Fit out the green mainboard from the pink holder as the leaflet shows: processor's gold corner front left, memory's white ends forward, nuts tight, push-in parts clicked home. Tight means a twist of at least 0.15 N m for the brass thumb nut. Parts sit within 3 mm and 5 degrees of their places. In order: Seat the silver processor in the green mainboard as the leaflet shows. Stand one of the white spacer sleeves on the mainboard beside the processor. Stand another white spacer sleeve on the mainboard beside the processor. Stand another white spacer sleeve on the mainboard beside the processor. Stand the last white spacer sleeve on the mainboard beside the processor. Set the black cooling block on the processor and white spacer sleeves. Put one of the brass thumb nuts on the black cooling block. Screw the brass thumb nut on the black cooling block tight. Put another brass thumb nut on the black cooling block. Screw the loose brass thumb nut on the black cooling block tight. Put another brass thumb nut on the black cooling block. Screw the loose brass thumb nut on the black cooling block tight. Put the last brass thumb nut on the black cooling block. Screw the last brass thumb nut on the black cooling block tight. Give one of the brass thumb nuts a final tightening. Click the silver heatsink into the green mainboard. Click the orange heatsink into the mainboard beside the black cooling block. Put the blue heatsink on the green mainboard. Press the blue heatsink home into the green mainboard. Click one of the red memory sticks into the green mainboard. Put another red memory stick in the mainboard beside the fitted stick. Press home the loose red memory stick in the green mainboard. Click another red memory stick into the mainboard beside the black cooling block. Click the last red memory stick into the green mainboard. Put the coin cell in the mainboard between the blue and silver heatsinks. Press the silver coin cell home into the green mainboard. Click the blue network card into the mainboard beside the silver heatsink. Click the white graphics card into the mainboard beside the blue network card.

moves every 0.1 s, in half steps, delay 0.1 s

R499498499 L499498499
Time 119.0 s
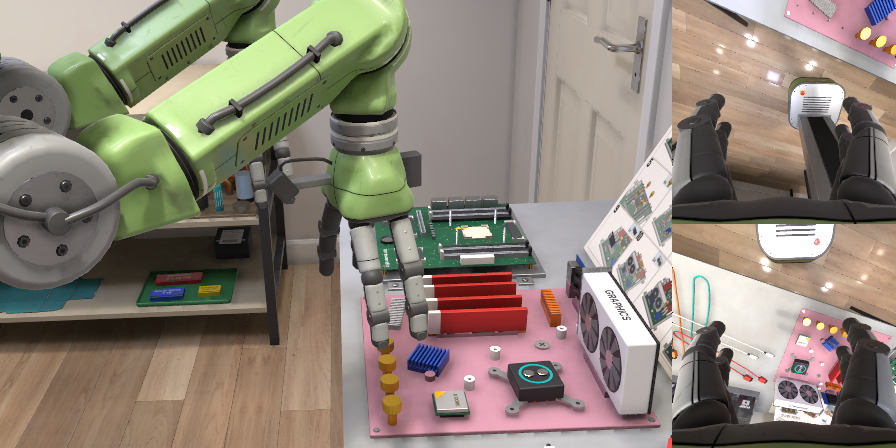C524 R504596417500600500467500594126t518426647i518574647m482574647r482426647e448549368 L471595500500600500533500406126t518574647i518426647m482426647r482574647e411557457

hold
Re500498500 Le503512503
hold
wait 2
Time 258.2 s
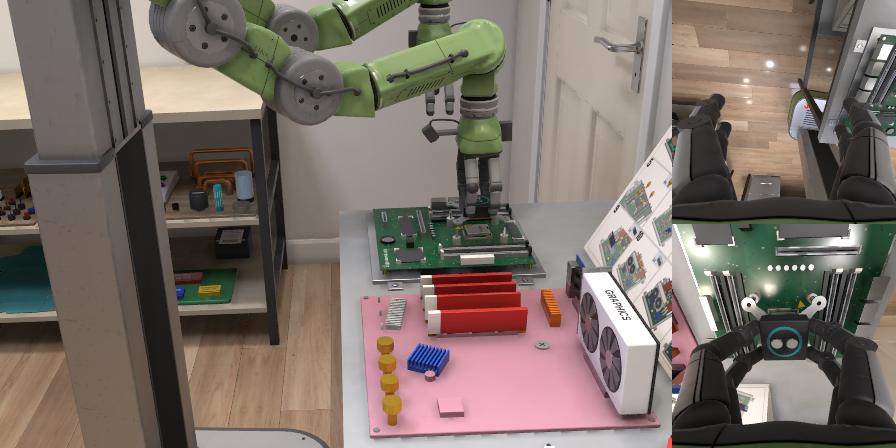C524 R554631556502600499499501600048t518469646i518533646m482533646r482469646e484570521 L544607632500600500506500400126t518574647i518426647m482426647r482574647e475568607

hold
hold
R496498498
hold
hold
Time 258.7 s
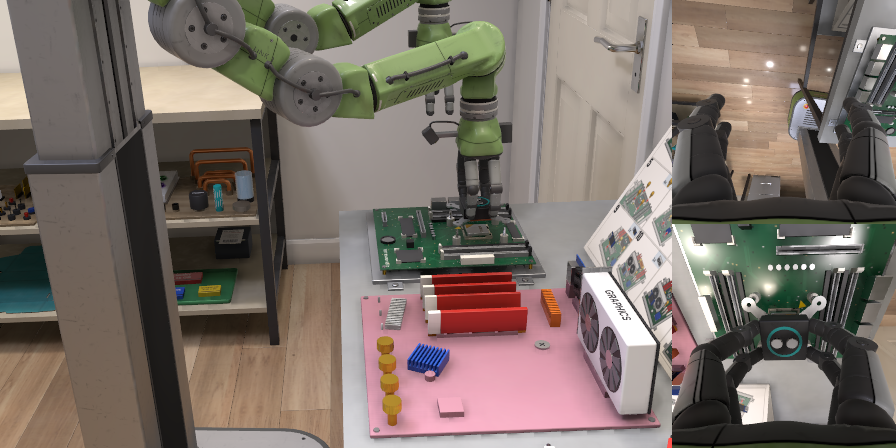C524 R554632556502600499499501600048t518469646i518533646m482533646r482469646e484570520 L544607632500600500506500400126t518574647i518426647m482426647r482574647e475568607

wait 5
R500498497
hold
R497498497
hold
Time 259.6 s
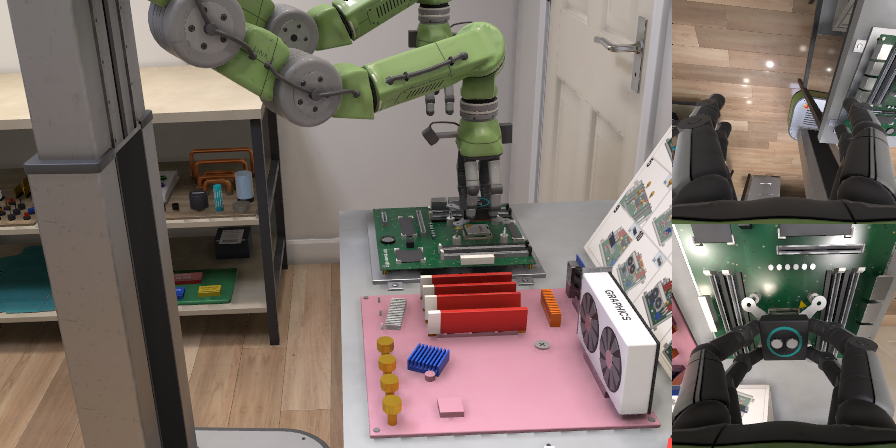C524 R554632556502600499499501600048t518469646i518533646m482533646r482469646e484570520 L544607632500600500506500400126t518574647i518426647m482426647r482574647e475568607

hold
R499504499501500501500
R497512497503502503500
R499516496503502503500
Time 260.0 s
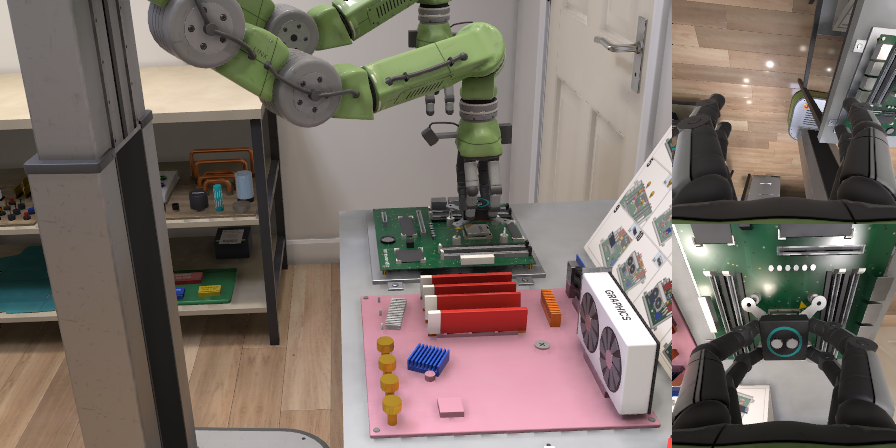C524 R554633555502600500499500600048t518469646i518533646m482533646r482469646e484571520 L544607632500600500506500400126t518574647i518426647m482426647r482574647e475568607

R499516496
R499514499
R499512499500500500500
R499506499
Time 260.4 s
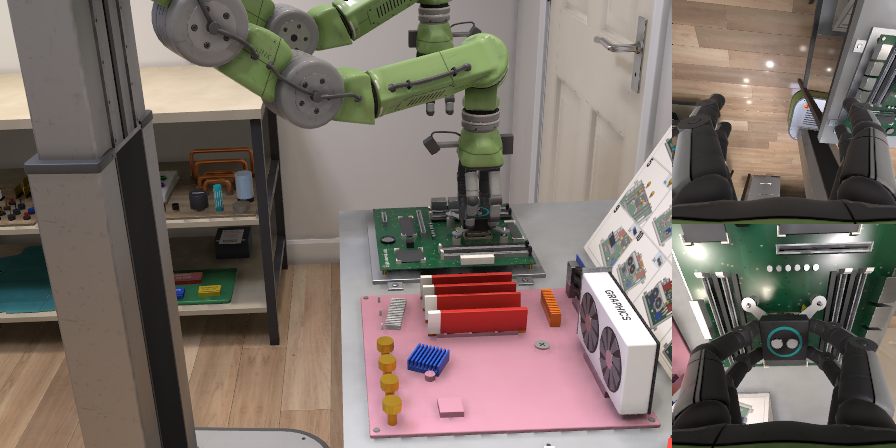C524 R554636555500600500499500600048t518469646i518533646m482533646r482469646e485571520 L544607632500600500506500400126t518574647i518426647m482426647r482574647e475568607

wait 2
R496500498t500513496i500480495m500480495r500519495
Rt500505499i500493499m500493499r500507499
Rt500499500i500501500m500501500r500499500
Rt500499500i500501500m500501500r500499500
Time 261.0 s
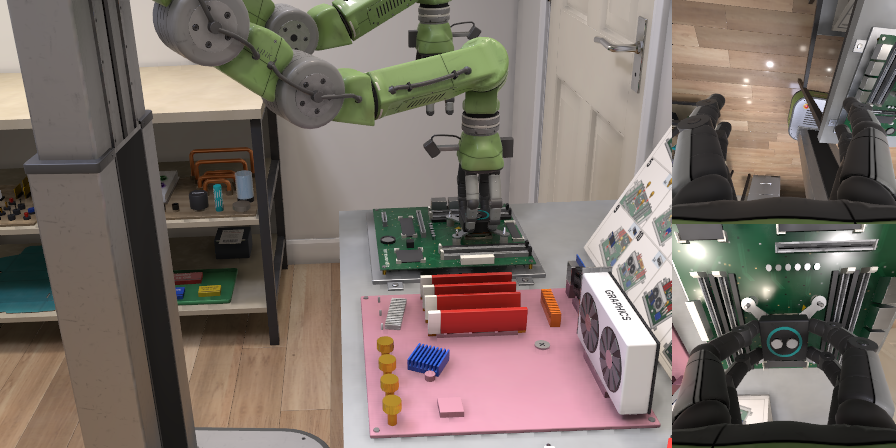C524 R554637555500600500499500600051t518467646i518534646m482534646r482467646e485571520 L544607632500600500506500400126t518574647i518426647m482426647r482574647e475568607

Rt500498500i500501500m500501500r500499500
Rt500498500i500502500m500502500r500498500
Rt500496500i500504500m500504500r500496500
Rt500497500
Ri500502500m500501500
Rt500499500
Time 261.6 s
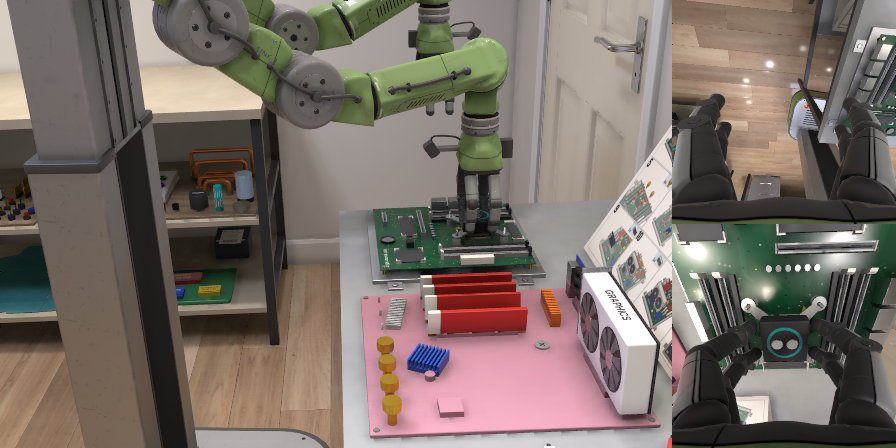C524 R554638555500600500499500600060t518463646i518538646m482538646r482463646e485571520 L544607632500600500506500400126t518574647i518426647m482426647r482574647e475568607

R499498499
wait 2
R499484499
R499470499
R499466499
R497472497
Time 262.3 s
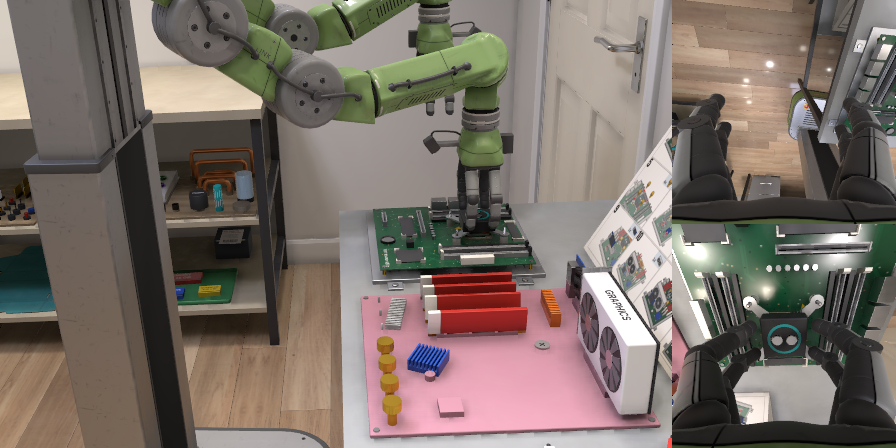C524 R554635555500600500499500600060t518462646i518538646m482538646r482463646e485571520 L544607632500600500506500400126t518574647i518426647m482426647r482574647e475568607

R496484498
R499494499
hold
hold
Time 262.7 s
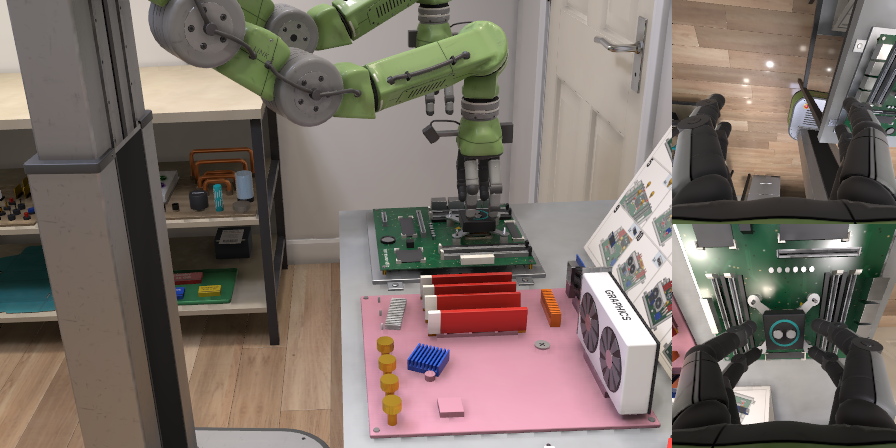C524 R554631555500600500499500600060t518462646i518538646m482538646r482463646e485570520 L544607632500600500506500400126t518574647i518426647m482426647r482574647e475568607

R493488487t500503500i500497500m500497500r500503500
R487476471500502500500t500508500i500492500m500492500r500508500
R477478440500508500500t500512500i500488500m500488500r500512500
R471488412500512500500t500511500i500488500m500489500r500511500
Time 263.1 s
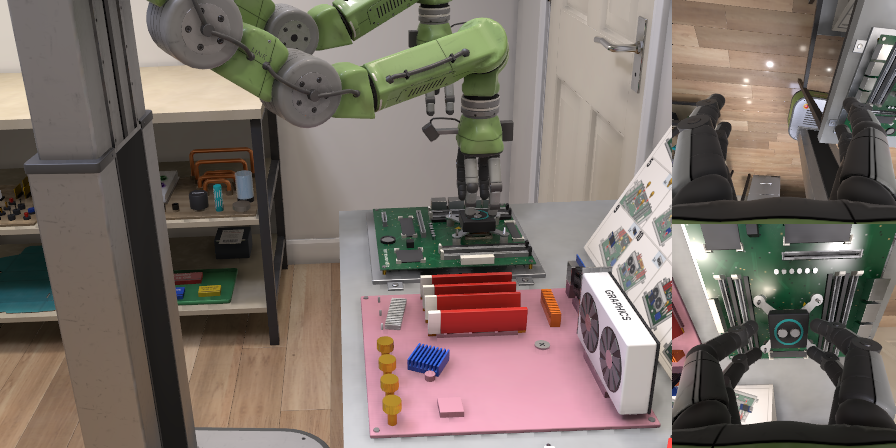C524 R553629553500600500500500600054t518466646i518535646m482535646r482465646e483571519 L544607632500600500506500400126t518574647i518426647m482426647r482574647e475568607

R465498394500514500500t500504499i500494499m500494499r500506499
R464500387500516500500t500501500i500499500m500499500r500501500
R464502387500518500500t500501500i500498500m500498500r500502500
R464502387499518501500t500508498i500488497m500489497r500511497
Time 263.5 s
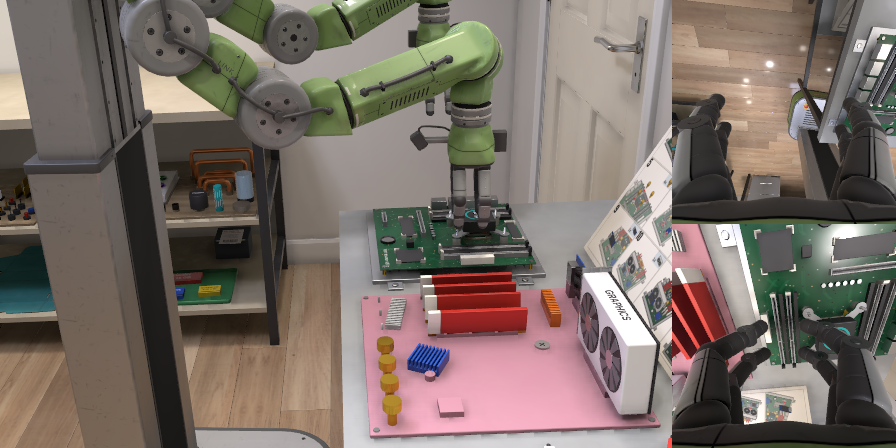C524 R547628533501600501510499600035t518475646i518525646m482525646r482475646e473575509 L544607632500600500506500400126t518574647i518426647m482426647r482574647e475568607

R464504387497520500500t500501500i500499500m500499500r500501500
R465502385497520500500t500503499i500496499m500495499r500504499
R464502384497522500500t500497502i500504502m500504502r500496502
R463502385499522501500t500498501
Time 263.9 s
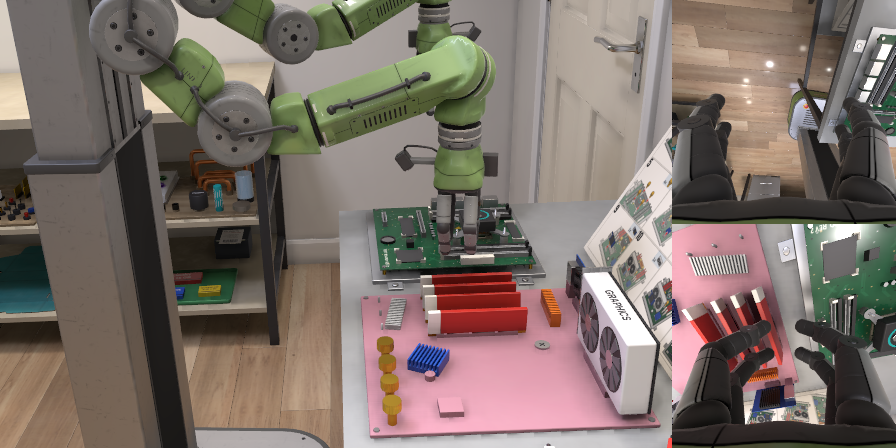C524 R539628510502600501523499597027t518478645i518521645m482521645r482480645e462577502 L544607632500600500506500400126t518574647i518426647m482426647r482574647e475568607

R463502385499522501500r500497501
R463502385499522499500
R464502387499522499500
R463502385497522500500
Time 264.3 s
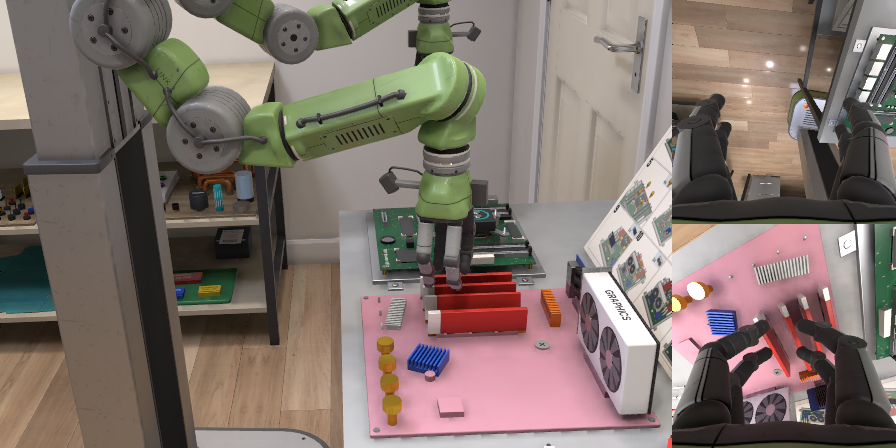C524 R532628487502600501538498593030t518477646i518523647m482523647r482477646e455578499 L544607632500600500506500400126t518574647i518426647m482426647r482574647e475568607

R463502385497520500500
R463502385497520500500
R462502388499520501500
R462502388499518501500
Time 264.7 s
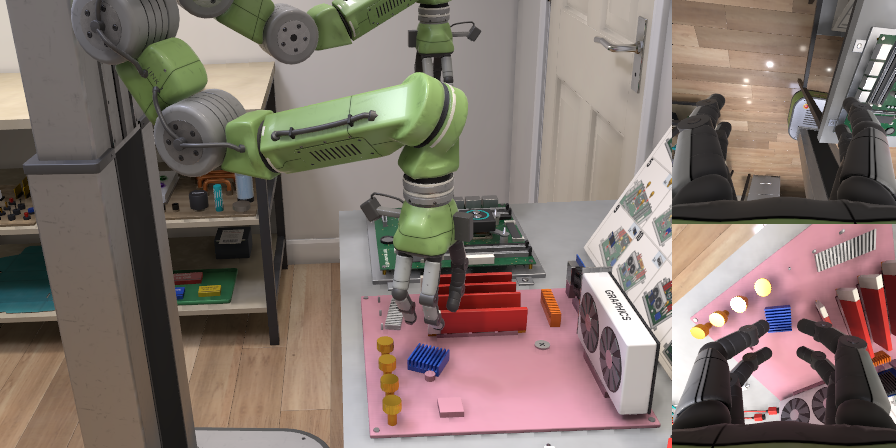C524 R524629463503600501551498586031t518477646i518523647m482523647r482477646e454578496 L544607632500600500506500400126t518574647i518426647m482426647r482574647e475568607

R465502391497516500500
R466504398497514500500
R471510415497510500500
R479516435497508500500
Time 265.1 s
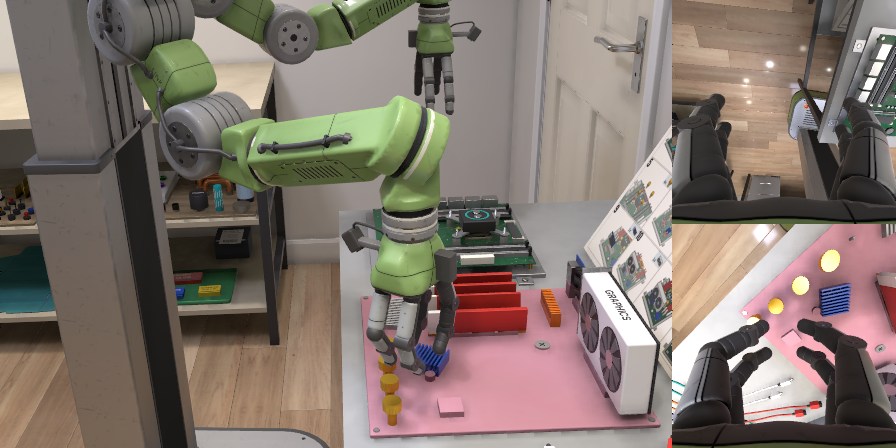C524 R517630442503600501561498579031t518477646i518523647m482523647r482477646e457577491 L544607632500600500506500400126t518574647i518426647m482426647r482574647e475568607

R489522464
R493524487499502501500
R499514499
hold
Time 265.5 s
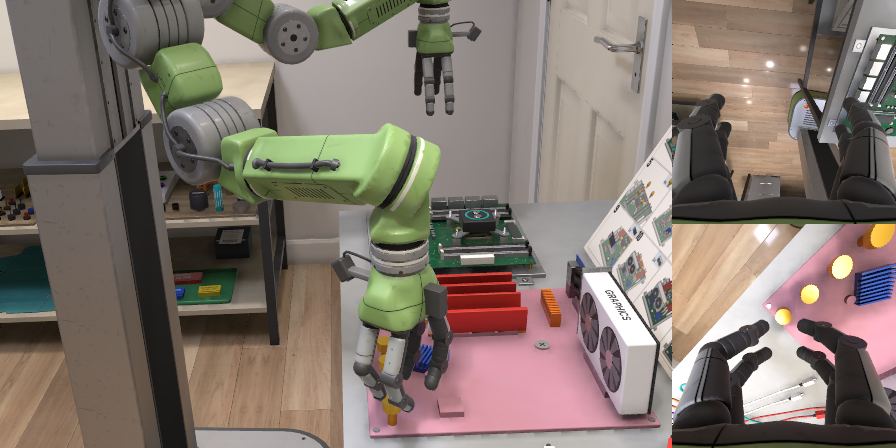C524 R514634433503600500564498577031t518477646i518523647m482523647r482477646e458578487 L544607632500600500506500400126t518574647i518426647m482426647r482574647e475568607

hold
hold
hold
hold
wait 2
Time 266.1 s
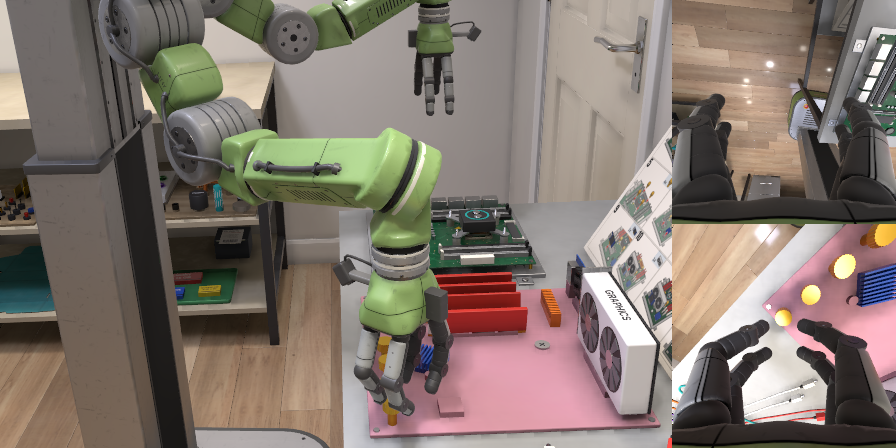C524 R514635433503600500564499577031t518477646i518523647m482523647r482477646e458578488 L544607632500600500506500400126t518574647i518426647m482426647r482574647e475568607

hold
R497500503
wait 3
R499512501500500503500
R499526501500500506500
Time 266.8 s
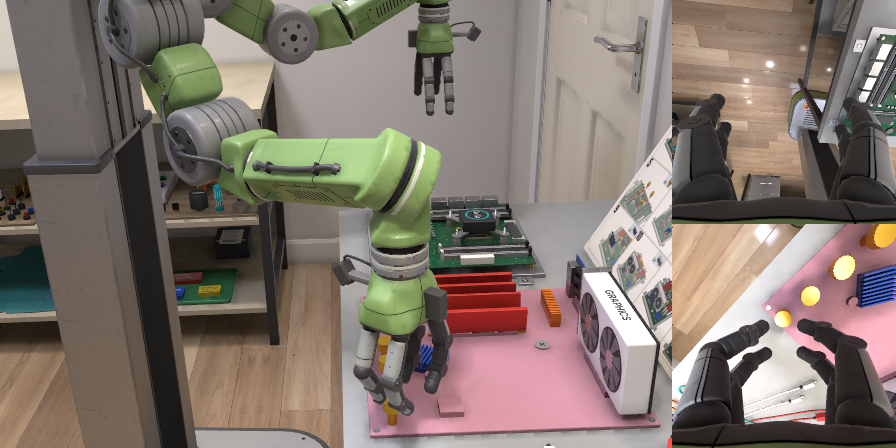C524 R514635433503600500564499577031t518477646i518523647m482523647r482477646e458578488 L544607632500600500506500400126t518574647i518426647m482426647r482574647e475568607

R499528501
R499522501
R499512501
hold
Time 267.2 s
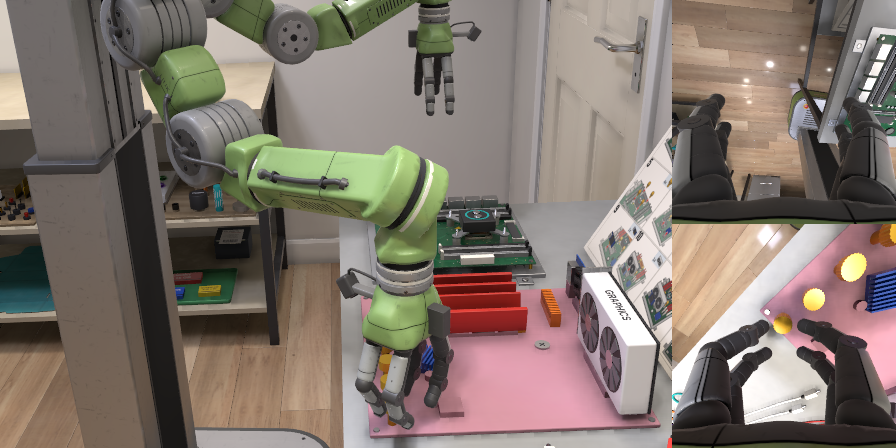C524 R514640433500600500564500577031t518477646i518523647m482523647r482477646e459579487 L544607632500600500506500400126t518574647i518426647m482426647r482574647e475568607

hold
R497498500
Rt500502500i500497500m500497500r500502500
Rt500505500i500495500m500495500r500504500
Ri500494500m500495500r500504500
Rt500504500i500494500m500495500r500504500
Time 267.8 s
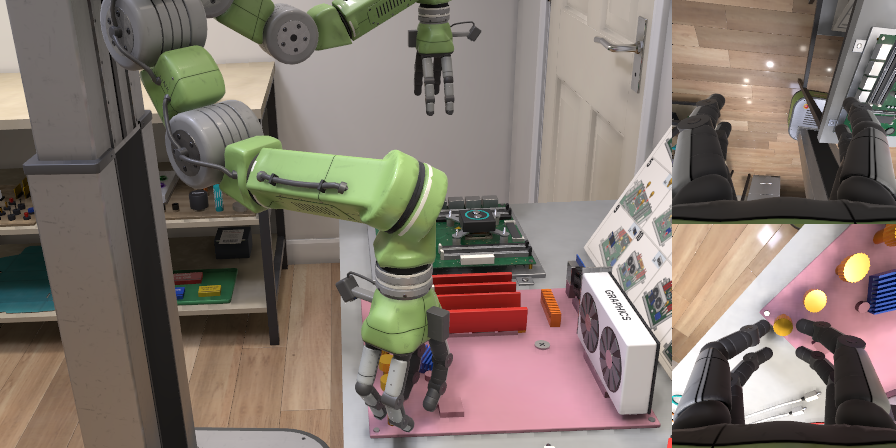C524 R514641433500600500564500577024t518480646i518520647m482520647r482479646e459579487 L544607632500600500506500400126t518574647i518426647m482426647r482574647e475568607

Rt500504500m500496500r500504500
Rt500501500i500498499m500499499r500501500
Rt500511496i500483493m500485494r500515495
Rt500520490i500470484m500472485r500527486
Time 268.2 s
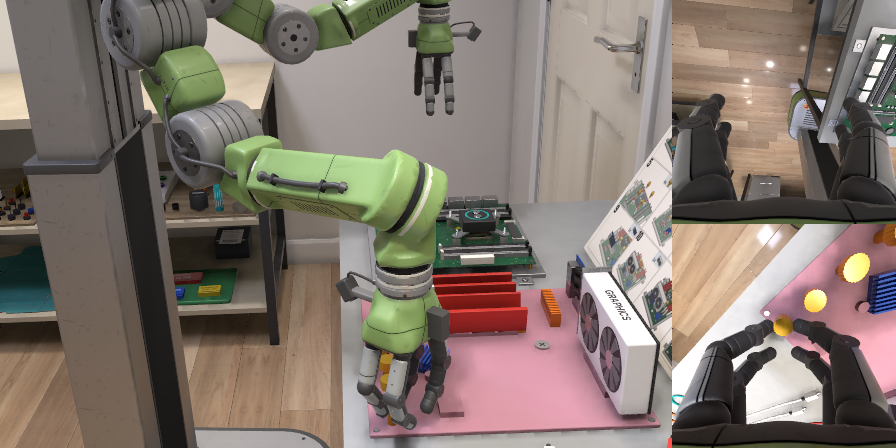C524 R514640433500600500564500577019t518482647i518517647m482516647r482483646e459579487 L544607632500600500506500400126t518574647i518426647m482426647r482574647e475568607

Rt500522489i500468483m500472485r500527485
Rt500520491i500471486m500483492r500516492
Rt500518493i500473488m500486494r500514494
Rt500517494i500475489m500488495r500512495
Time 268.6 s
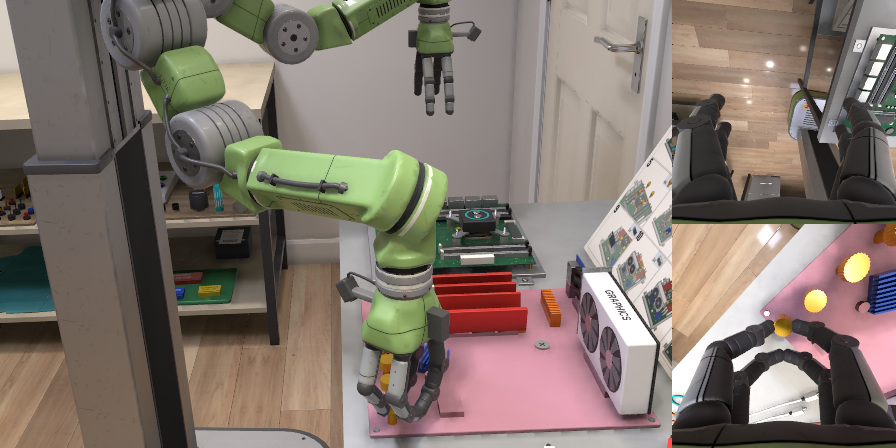C524 R514641433500600500564500577016t518484646i518515646m482504641r482494642e459579487 L544607632500600500506500400126t518574647i518426647m482426647r482574647e475568607

Rt500516494i500477490m500490495r500511495
R499496501t500513495i500481492m500494497r500507497
R499486501t500510496i500485494m500497499r500504499
R499474501t500509497i500487496m500499500r500501500
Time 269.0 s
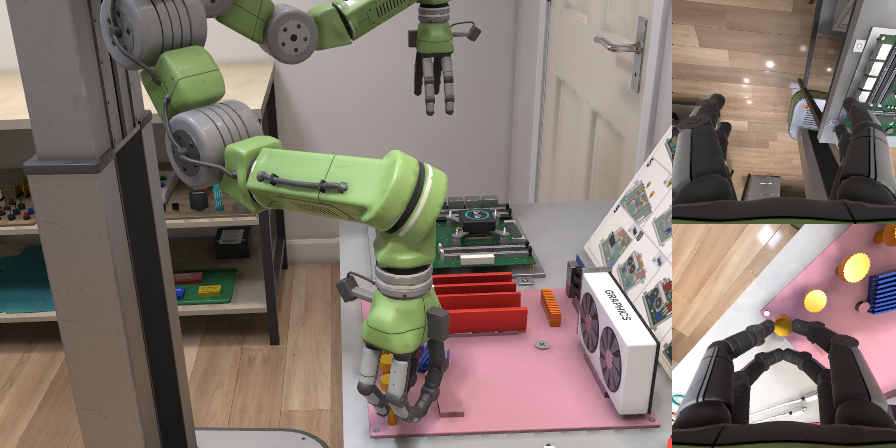C524 R514640433500600500564500577016t518483647i518515646m482505643r482493643e459579488 L544607632500600500506500400126t518574647i518426647m482426647r482574647e475568607

R501460510500496500500t500507497i500489496m500501500r500499500
R505450523500488500500i500490496m500501500r500499500
R518450549500466500500t500506498i500491497m500502501r500498501
R529458576500444500500r500499500
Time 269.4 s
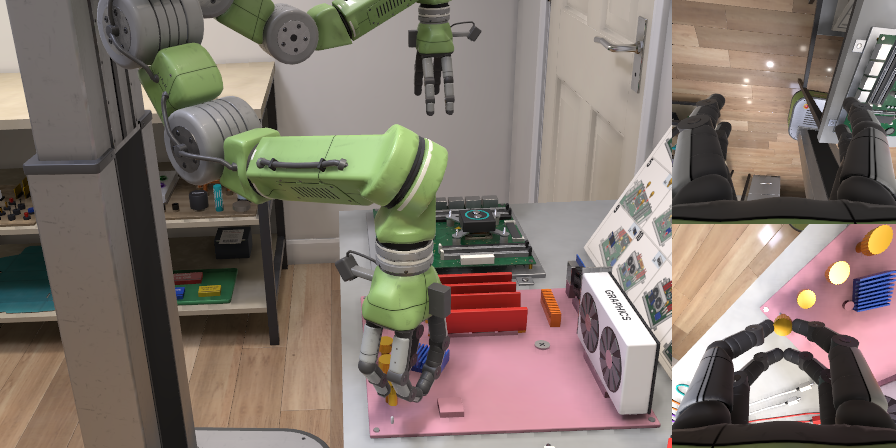C524 R515633435500600499561500579017t518483647i518516647m482506643r482491644e458578488 L544607632500600500506500400126t518574647i518426647m482426647r482574647e475568607

R534468593499430501500t500508497i500488496m500498499r500502499
R534478596499424501500m500498499
R531488593500422500500i500489496
R529494588500422500500r500501500
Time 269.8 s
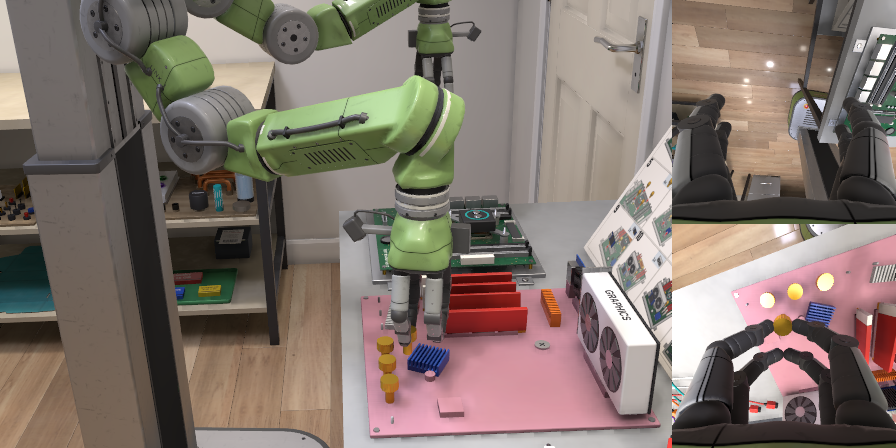C524 R522626453500600498519502598017t518483647i518516647m482506643r482492643e456576494 L544607632500600500506500400126t518574647i518426647m482426647r482574647e475568607

R525498583500422500500
R523498582500422500500
R519498580500422500500
R518496576500422500500
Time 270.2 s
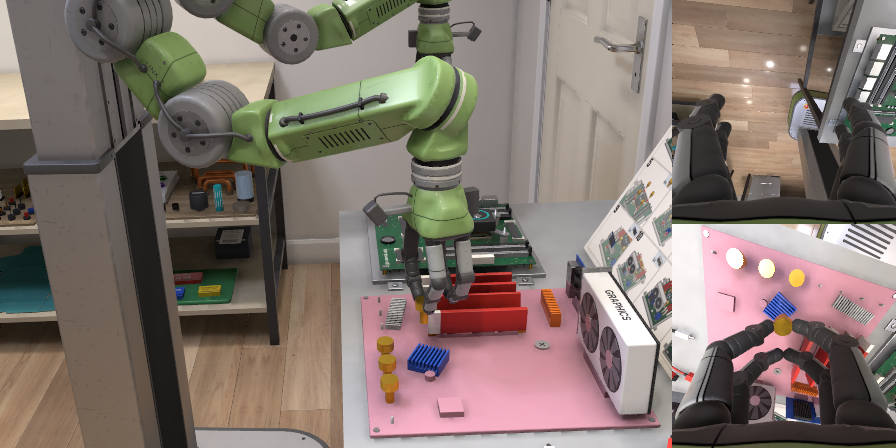C524 R527625470501600497464503593017t518483646i518516647m482506643r482492644e455575497 L544607632500600500506500400126t518574647i518426647m482426647r482574647e475568607

R515498573500422500500
R514498571500422500500
R513498567500424500500
R513496567500422500500
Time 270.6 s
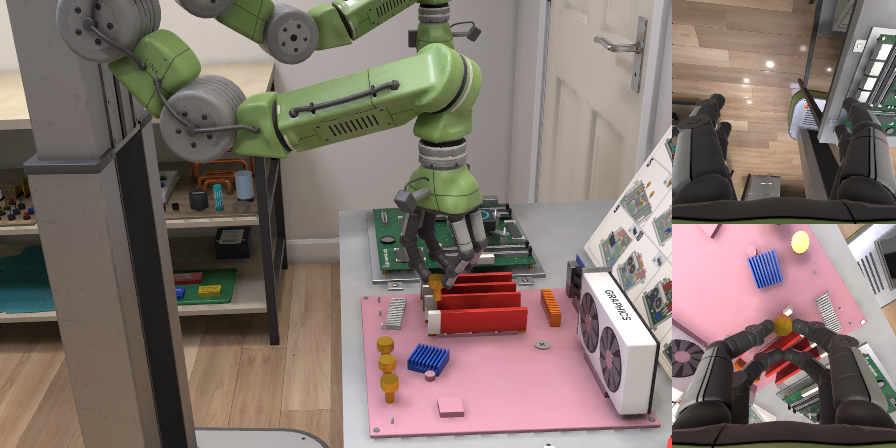C524 R531625486502600497420503560017t518483646i518516647m482506643r482492644e455574499 L544607632500600500506500400126t518574647i518426647m482426647r482574647e475568607

R511496563500422500500
R510498561500422500500
R510498558500424500500
R510496558500422500500
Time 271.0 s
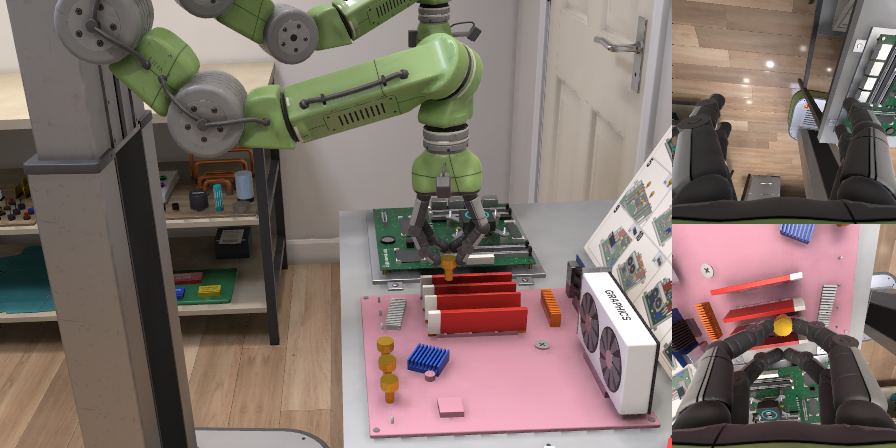C524 R535625501503600498400503501017t518483646i518516647m482506643r482492644e457572501 L544607632500600500506500400126t518574647i518426647m482426647r482574647e475568607

R510496556500422500500
R512496554500422500500
R513498553500422500500
R513496553500424500500
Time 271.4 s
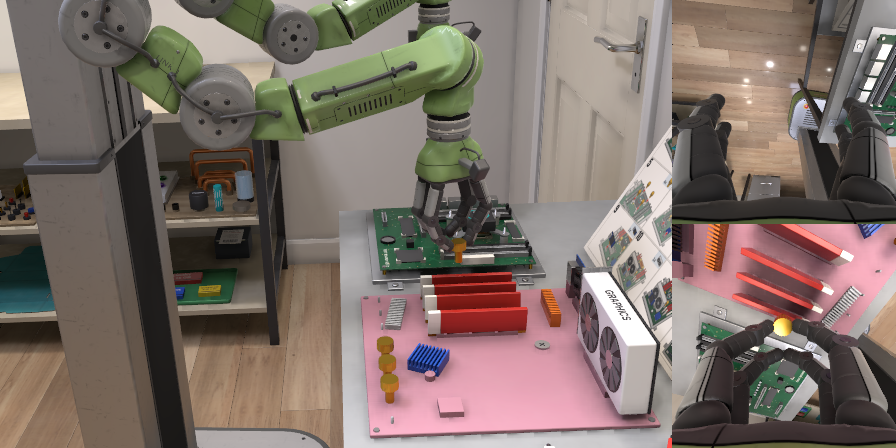C524 R537624511503600498412502453017t518483646i518516647m482506643r482492644e459571502 L544607632500600500506500400126t518574647i518426647m482426647r482574647e475568607

R515496552499424501500
R516496550499422501500
R519496550500422500500
R520496552500422500500
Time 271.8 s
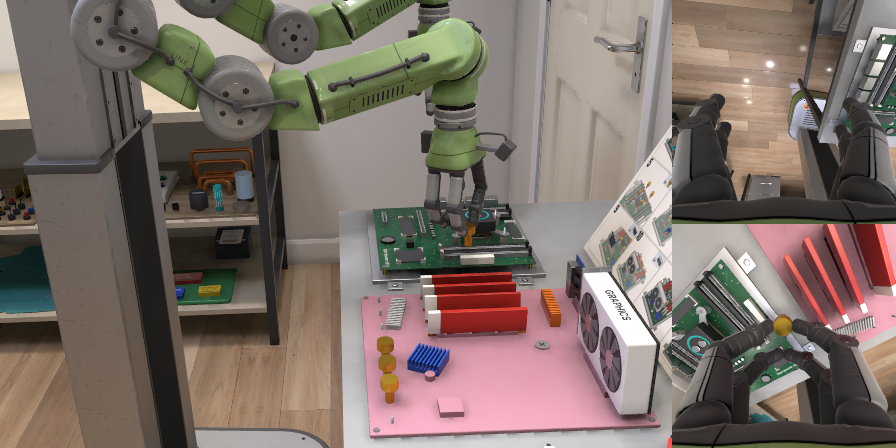C524 R541624522503600499450500413017t518483646i518516647m482506643r482492644e464569505 L544607632500600500506500400126t518574647i518426647m482426647r482574647e475568607

R522496553499422499500
R524496556499422499500
R526496558500424500500
R530496559500422500500
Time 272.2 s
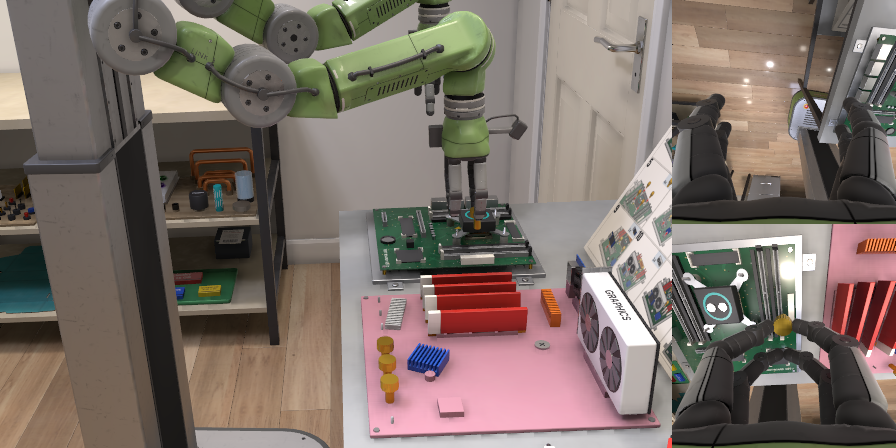C524 R546624534503600499504499400017t518483646i518516647m482506643r482492644e471566509 L544607632500600500506500400126t518574647i518426647m482426647r482574647e475568607

R533496562499422501500
R537496567497424500500
R539494572499426499500
R538496574500428500500
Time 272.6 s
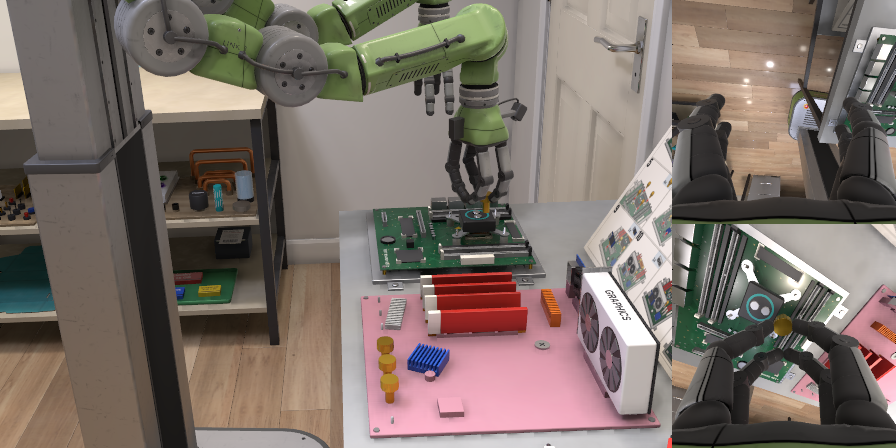C524 R553623547502600499556498417017t518483646i518516647m482506643r482492644e481561516 L544607632500600500506500400126t518574647i518426647m482426647r482574647e475568607

R533504565501442499500
R525512551501456499500
R513520526501476499500
R504520507
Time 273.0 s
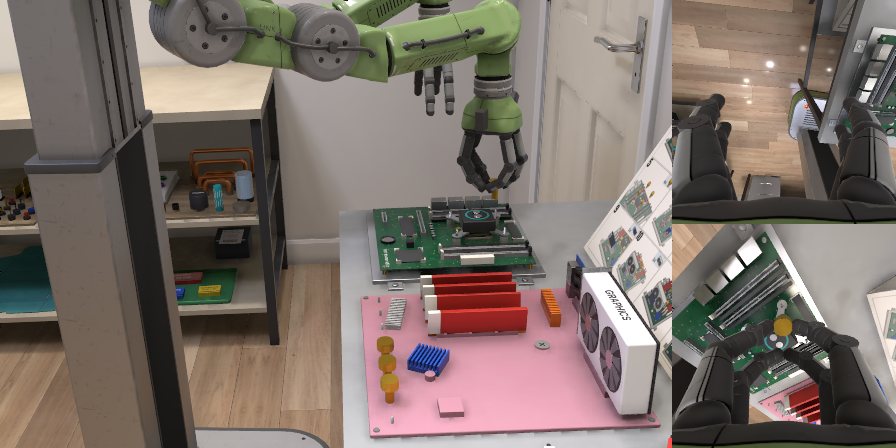C524 R561625561502600499586498448017t518483646i518516647m482506643r482492644e491555525 L544607632500600500506500400126t518574647i518426647m482426647r482574647e475568607

R497514497
hold
hold
R499498499
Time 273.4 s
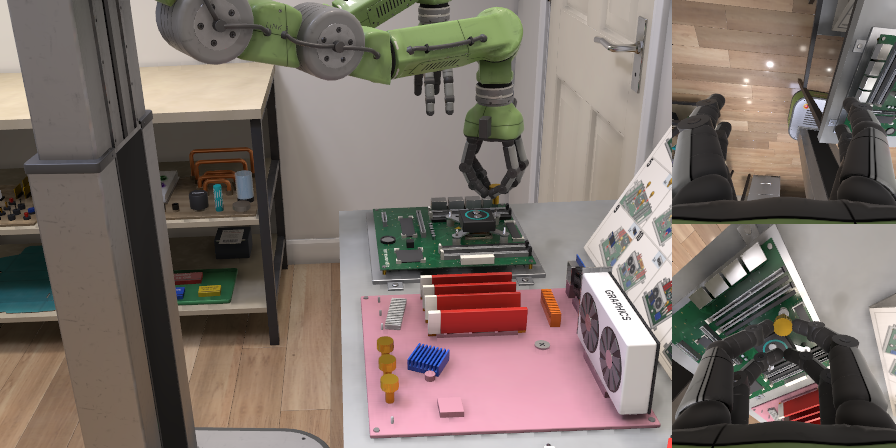C524 R561628562502600499587498452017t518483646i518516647m482506643r482492644e492556525 L544607632500600500506500400126t518574647i518426647m482426647r482574647e475568607

hold
hold
R499498496
hold
hold
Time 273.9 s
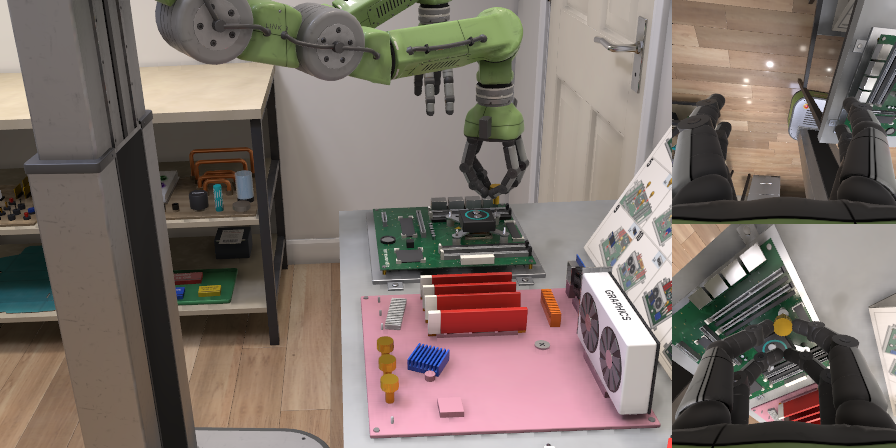C524 R561628562502600500587498451017t518483646i518516647m482506643r482492644e492556525 L544607632500600500506500400126t518574647i518426647m482426647r482574647e475568607

hold
R499498499
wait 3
R497504497501500501500
R497510497501500504500
R500514497
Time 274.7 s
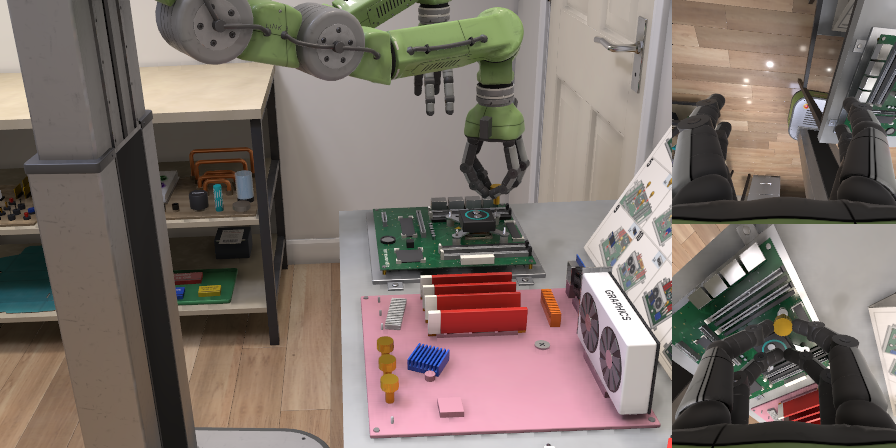C524 R561628561501600500587499451017t518483646i518516647m482506643r482492644e493556525 L544607632500600500506500400126t518574647i518426647m482426647r482574647e475568607

R500514497
R499514499
R497512497
hold
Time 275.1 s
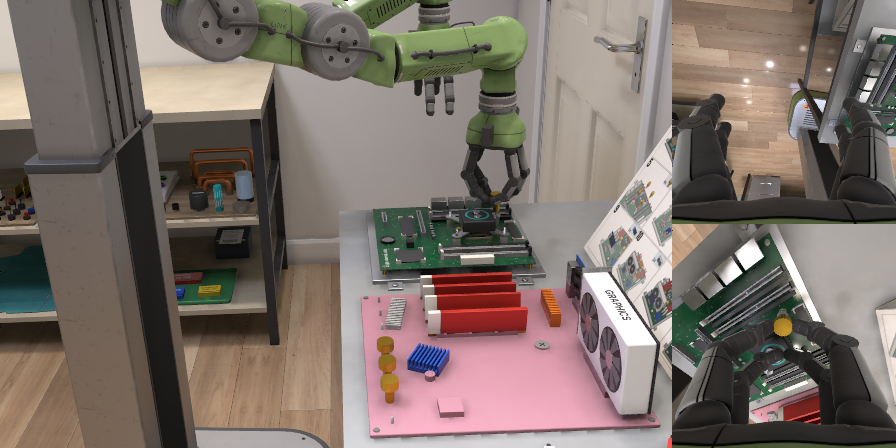C524 R562631561500600500587500451017t518483646i518516647m482506643r482492644e494556526 L544607632500600500506500400126t518574647i518426647m482426647r482574647e475568607

R499500499
R499500499
hold
R499500499500504500500
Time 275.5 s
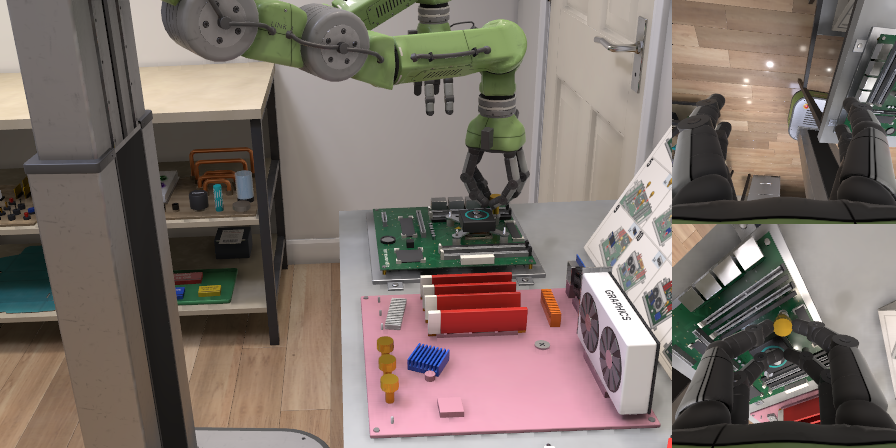C524 R561632561500600500587500451017t518483646i518516647m482506643r482492644e494556526 L544607632500600500506500400126t518574647i518426647m482426647r482574647e475568607

R496500501500524500500
R491500502501550499500
R490500507501580499500
R488500511503604500500
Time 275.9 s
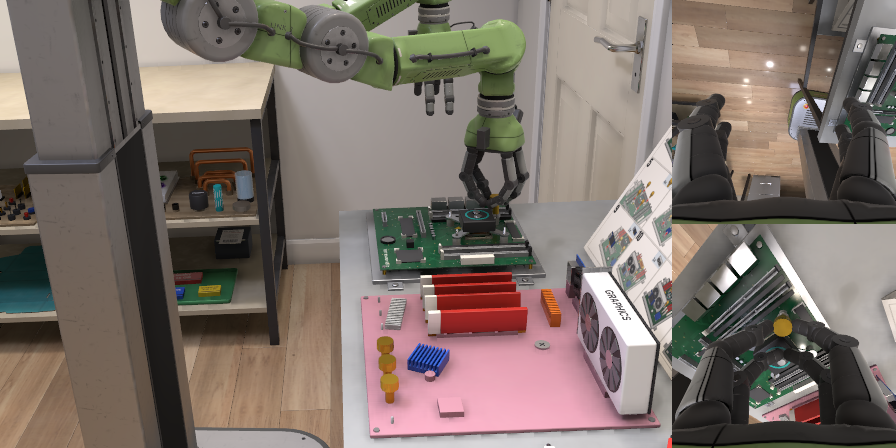C524 R561632562501600500578500437017t518483646i518516647m482506643r482492644e493557526 L544607632500600500506500400126t518574647i518426647m482426647r482574647e475568607

R489498515503616500500
R494500517504618499500
R496500517504618499500
R501498516504618499500
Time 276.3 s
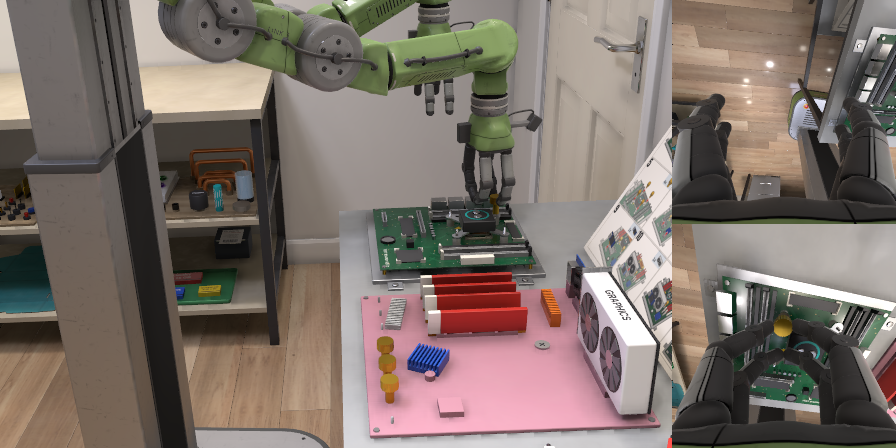C524 R559632565502600501512501401017t518483646i518516647m482506643r482492644e491560526 L544607632500600500506500400126t518574647i518426647m482426647r482574647e475568607

R504498516503618500500
R508498514503618500500
R511498512504618499500
R514498509503618497500
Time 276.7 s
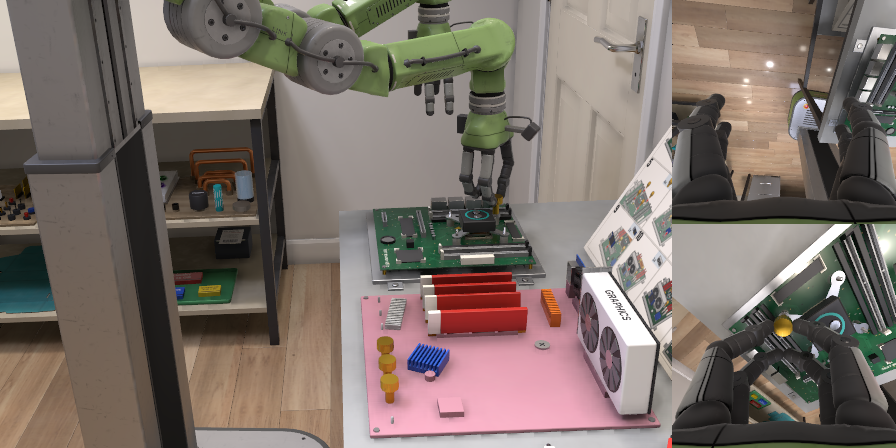C524 R560632569503600501426503433017t518483646i518516647m482506643r482492644e492562528 L544607632500600500506500400126t518574647i518426647m482426647r482574647e475568607

R515498505503618497500
R517498501504618499500
R517498498504618499500
R517498495503618500500
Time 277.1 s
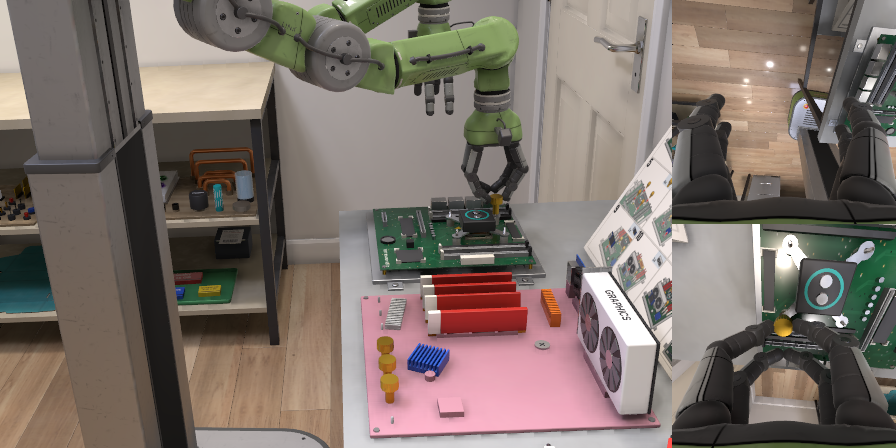C524 R563632570505600500400505500017t518483646i518516647m482506643r482492644e495561530 L544607632500600500506500400126t518574647i518426647m482426647r482574647e475568607

R515498489503616500500
R515498486503618497500
R511498485503618497500
R508498482503618497500
